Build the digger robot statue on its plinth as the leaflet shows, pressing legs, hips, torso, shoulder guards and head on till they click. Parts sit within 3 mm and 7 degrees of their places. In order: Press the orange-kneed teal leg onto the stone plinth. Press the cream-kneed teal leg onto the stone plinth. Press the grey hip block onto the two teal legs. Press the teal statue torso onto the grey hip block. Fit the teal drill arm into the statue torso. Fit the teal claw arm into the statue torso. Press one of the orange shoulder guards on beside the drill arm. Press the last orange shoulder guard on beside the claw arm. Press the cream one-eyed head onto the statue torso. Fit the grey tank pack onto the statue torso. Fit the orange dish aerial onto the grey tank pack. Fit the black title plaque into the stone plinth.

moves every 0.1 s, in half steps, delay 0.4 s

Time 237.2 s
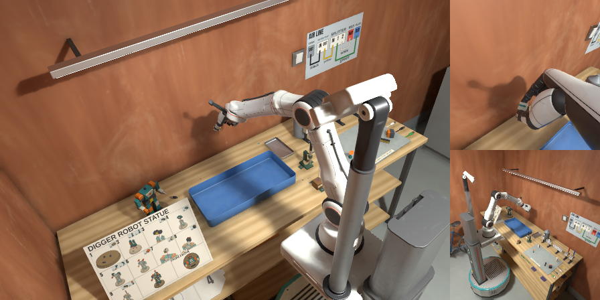C541 R461740572445581519533500594007t522545676i522584678m509564589r485560580l469560572e551647456

R403502423500508500500
R402504419500506500500
R408506416499506502500
R410508415499508502500
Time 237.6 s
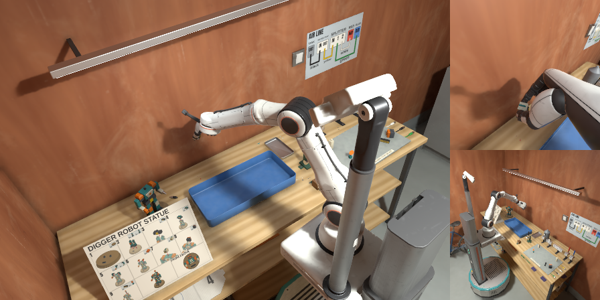C541 R437740558447581523540500592007t522545676i522584678m509564589r485560580l469560572e539651454

R414508411500508500500
R417510410500506500500
R420512407499506502500
R424516404499506502500
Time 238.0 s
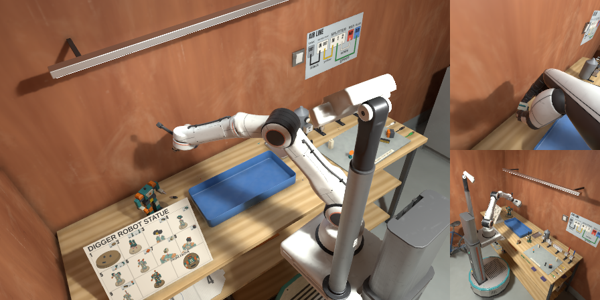C541 R416741541449582527546500589007t522545676i522584678m509564589r485560580l469560572e525658451

R431518407499506502500
R441520415499506502500
R454524430500504500500
R468528447500502500500
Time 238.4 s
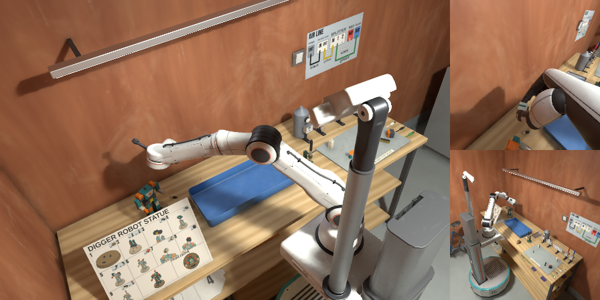C541 R397744522451582530551499586007t522545676i522584678m509564589r485560580l469560572e511668445

R482526471
R494520489499500502500
R503512499t501522493
hold
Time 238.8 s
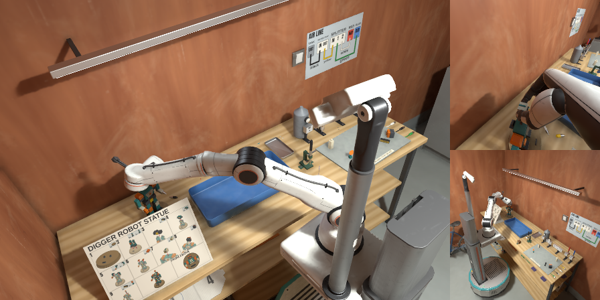C541 R383749503453582533556499583007t522545676i522584678m509564589r485560579l469560572e500683438

hold
hold
hold
hold
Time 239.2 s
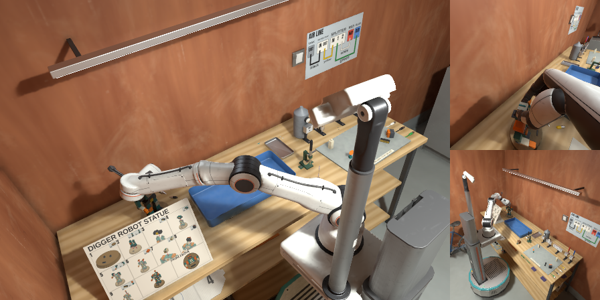C541 R380754499453582533557499582007t522545676i522584678m509564589r485560580l469560572e497687436

hold
R506496501
hold
R506496501
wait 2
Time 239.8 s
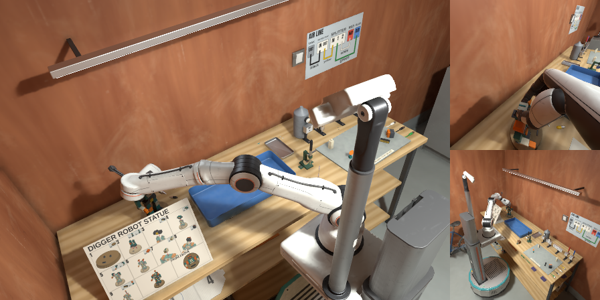C541 R380754499452582533556500583007t521546676i522584678m509564589r485560580l469560572e497687436

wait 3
R503498499501500503500
R502502501500502504500
R503504503498502506500
R503506503498502504500
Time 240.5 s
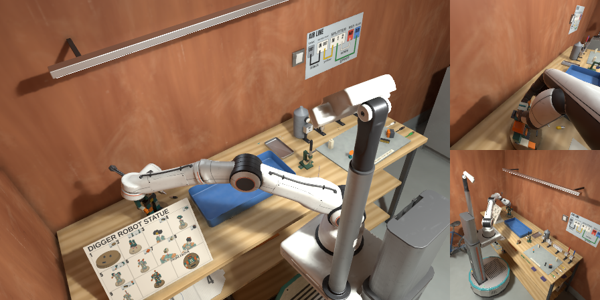C541 R381754500452582533556500583007t521546676i522584678m509564589r485560580l469560572e498686436

R504504502
R503504499499500502500
R503504499
R504506500
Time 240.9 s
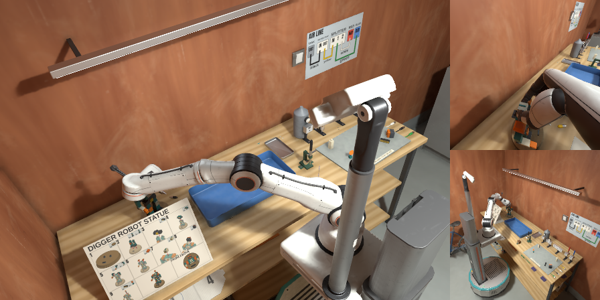C541 R381755500450580533557502582007t521546676i522584678m509564589r485560580l469560572e498686436

R503508499
R503508499
R503508499
hold
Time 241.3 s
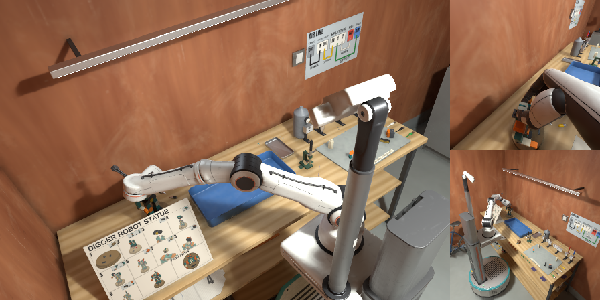C541 R381756500450580533558503582007t521546676i522584678m509564589r485560579l469560572e498686437

hold
hold
R503504499t503528490i504474490
R503506499t504529490i505473490
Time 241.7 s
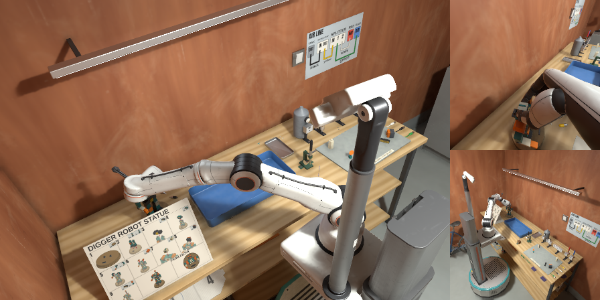C541 R381757500450580533557503582007t521546676i522585678m509564589r485560580l469560572e498686437

R503508499i505472489
R503510497
R503512499
R503514499
R503518499
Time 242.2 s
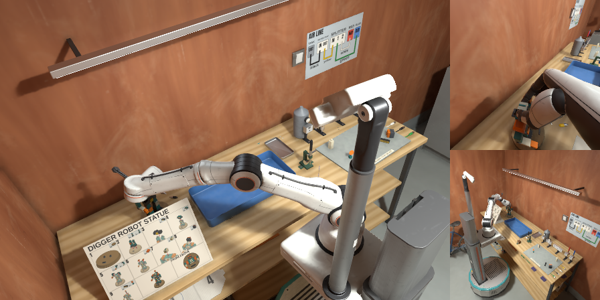C541 R380758500450580533557503582007t522546676i523585678m509564589r485560579l469560572e497686437

R503520497
R503520497
R503518499
R503520499
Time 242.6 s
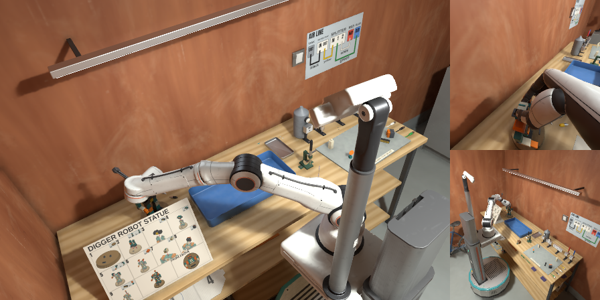C541 R380758500449580533557503582007t523546676i522585678m509564589r485560579l469560572e497687437

hold
hold
R503514499
R503506499
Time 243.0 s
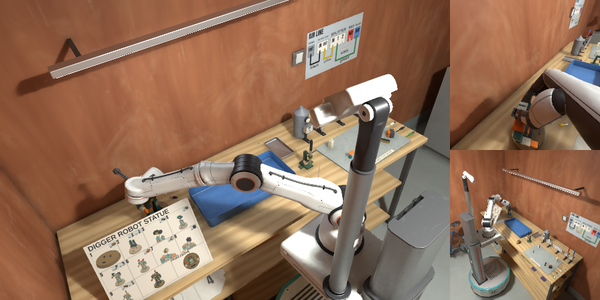C541 R381759500449579533557502582007t523546676i522584678m509564589r485560579l469560572e497687437

R503500499
R503494499
R503494499
R503494499
R503494499
hold
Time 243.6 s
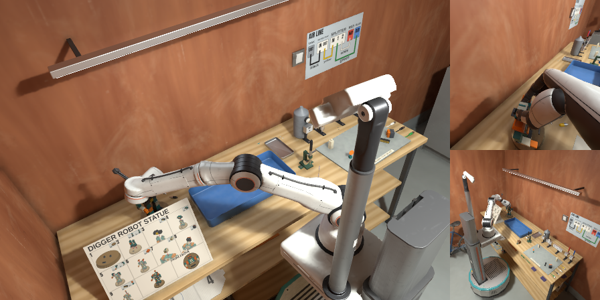C541 R381759500450580533557502582007t523546676i522584678m509564589r485560579l469560572e497687437

Rt502521493i504478492
R503496499t500507498i501492498
Rt500499500i500501500
hold
Rt501499500i500501500
Rt501498500i500501500
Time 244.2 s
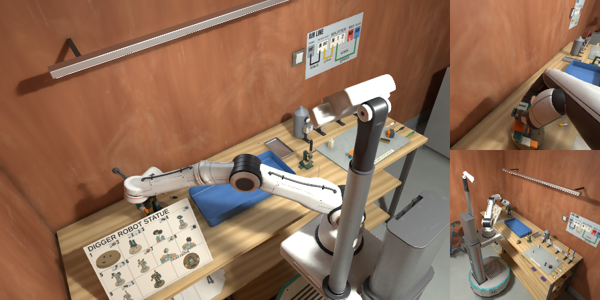C541 R381759500450580533558502582007t522546676i522585678m509564589r485560579l469560572e497687437

Rt500494500i499506499m500499502r500499502l500499502
Rt500492500i499511499m500501505r501496504l500500504
Rt499495500i499509500m500498509r500498508l501498505
Ri500504500m500499505r500499506l502497508
Rm500497507r500500504
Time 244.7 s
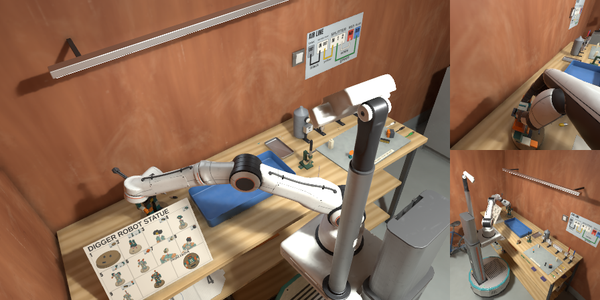C541 R380758500450580533557503582011t522543676i522588679m509564589r485560579l469560572e497687437

Rt500498500m500498506r500500503l500500502
Ri499501501r500500503l500500502
Rt499498500m499501503r500500503l500500502
R504496500t499498501i499502501r500500503l501499503
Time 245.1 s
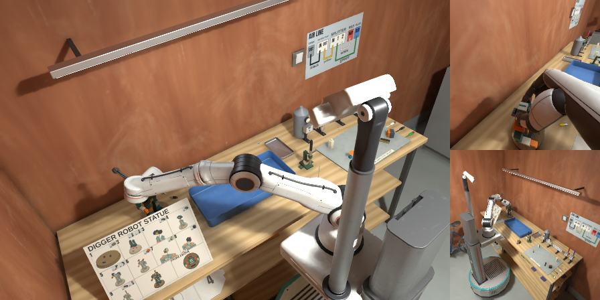C541 R380758500450580533557503582020t522537676i522596678m509562597r486557587l469557579e497687437

R504486500m500501502r500500503
R504470500t499495500i499505500m500501502
R506450501t500493500i500507500
R514442504t500495500i500504500
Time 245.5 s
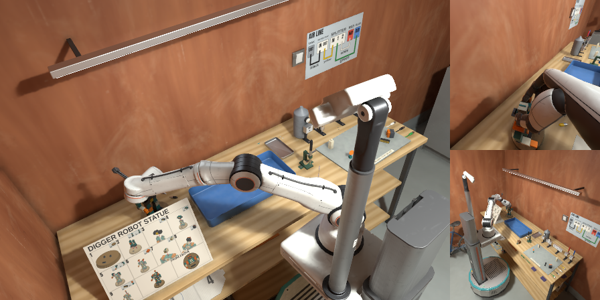C541 R381758500450580533557503582020t522537676i521596678m509560603r486557591l469556583e497687437

R544454515501498498500
R576476526500498496500
R597486533497498497500t500501500
R610488537497496497500
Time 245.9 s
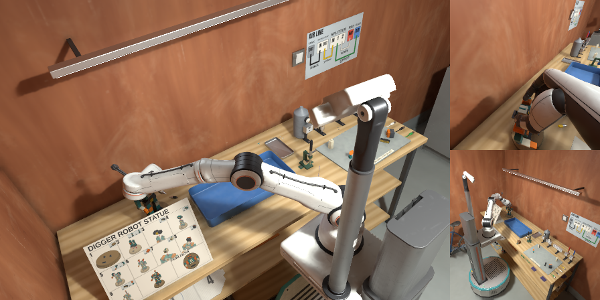C541 R381753500450580533557503582028t521532677i521601678m509562605r486557594l470556585e499684436

R619492538498496495500
R622494540497498492500
R620496539497498492500
R618496540499498493500
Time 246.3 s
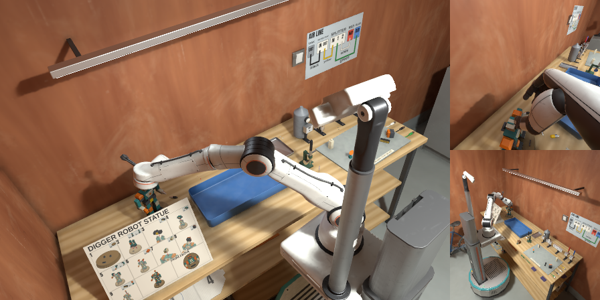C541 R395746505451581531556502583032t521529677i521603679m509562605r486557594l470556585e510668438

R621496542499498493500
R620496541497496492500
R619498538497496492500
R620498539499498493500
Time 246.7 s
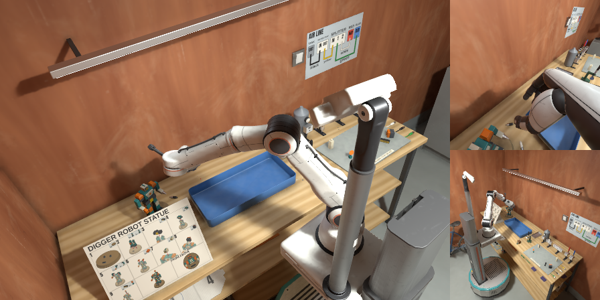C541 R420745513452583528553502585031t521530677i521603679m509562605r486557594l470556585e528652440

R620498541499498493500
R618500540499498493500
R618500540500498491500
R618500540501498492500
